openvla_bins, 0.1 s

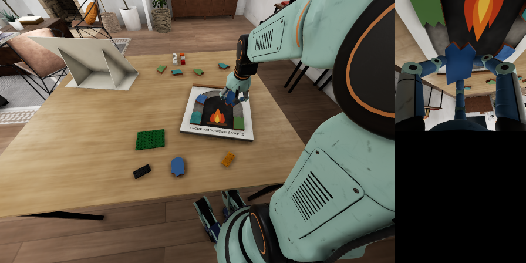R 162 -167 608, 3 24 97, -75 -64 18, 54, tips 0 -36 147, 30 16 146, -30 17 146. Base. Head -26 54. Camera 522, 0 -58 -81

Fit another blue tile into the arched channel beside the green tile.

138 133 135 109 125 125 70 128 128 128 128 128 128 128 128 128 128 128 128 128 128
